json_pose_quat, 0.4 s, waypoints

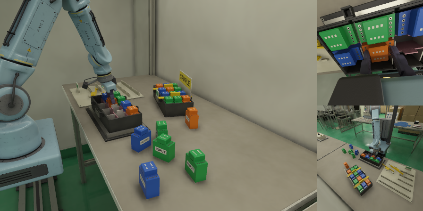R 437 177 81, 16 0 -99, 1 -100 0, 42. Base. Camera 170 -791 441, 44 81 -38, 88 -47 1
{"arm": {"position": [0.437, 0.177, 0.081], "rotation": [0.002, -0.997, -0.003, -0.079], "gripper": 0.042}, "base": [0.000, 0.000, 0.000]}

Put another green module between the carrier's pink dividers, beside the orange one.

{"arm": {"position": [0.436, 0.175, 0.110], "rotation": [0.002, -0.997, -0.008, -0.079]}}
